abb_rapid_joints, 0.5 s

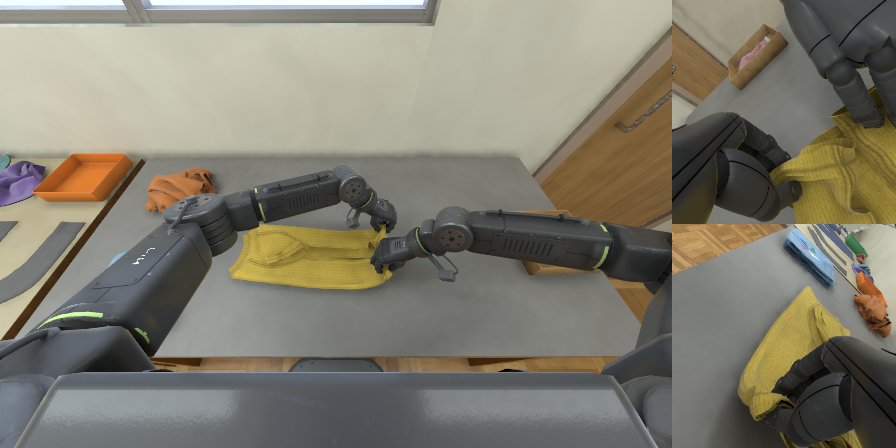R joints 73 62 -102 125 85 -38 -28, 360 -125 857, 0 1 -100, 8 100 1, 2, tips 14 34 103, 18 49 106, 4 48 105, -11 44 103, -23 45 92. L joints 66 10 -84 78 82 -51 -25, 480 -128 857, 0 -3 -100, -5 100 -3, 2, tips 14 -36 103, 18 -50 106, 3 -50 105, -11 -44 102, -23 -46 92. Torso joints 725. Base. Head 0 54. Camera 127 -2 1384, 58 0 -82, 0 -100 0
T_ROB_R: MoveAbsJ [73.3,61.6,-102.2,124.8,84.6,-38.4,-27.9], vmax, fine, tool0;
T_ROB_R: g_MoveTo 1.7;
T_ROB_R: Set_thumb [13.6,34.4,103.0];
T_ROB_R: Set_index [18.0,49.1,105.5];
T_ROB_R: Set_middle [3.6,48.2,104.8];
T_ROB_R: Set_ring [-10.9,43.9,102.8];
T_ROB_R: Set_little [-23.5,44.9,91.9];
T_ROB_L: MoveAbsJ [65.7,9.8,-84.1,78.2,81.8,-50.6,-25.5], vmax, fine, tool0;
T_ROB_L: g_MoveTo 1.5;
T_ROB_L: Set_thumb [14.2,-35.9,102.6];
T_ROB_L: Set_index [18.1,-50.4,105.5];
T_ROB_L: Set_middle [3.3,-49.6,104.7];
T_ROB_L: Set_ring [-10.5,-43.8,102.2];
T_ROB_L: Set_little [-23.0,-45.6,91.7];
Set_torso [724.7];
Set_base [0.0,0.0,0.0];
Set_head [0.0,54.5];

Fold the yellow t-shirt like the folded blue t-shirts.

T_ROB_R: MoveAbsJ [79.4,55.1,-98.9,128.3,81.8,-46.9,-13.7], vmax, fine, tool0;
T_ROB_R: g_MoveTo 0.0;
T_ROB_R: Set_thumb [14.6,47.3,97.7];
T_ROB_R: Set_index [17.2,38.5,101.5];
T_ROB_R: Set_middle [3.9,44.7,103.5];
T_ROB_R: Set_ring [-10.8,43.3,102.6];
T_ROB_R: Set_little [-23.4,44.8,91.9];
T_ROB_L: MoveAbsJ [69.6,16.8,-81.9,85.9,87.1,-53.5,-26.6], vmax, fine, tool0;
T_ROB_L: g_MoveTo 0.0;
T_ROB_L: Set_thumb [14.2,-46.7,98.2];
T_ROB_L: Set_index [17.2,-39.4,101.5];
T_ROB_L: Set_middle [3.8,-45.6,102.8];
T_ROB_L: Set_little [-23.0,-45.5,91.7];
Set_torso [723.8];
Set_base [-0.1,0.0,0.0];
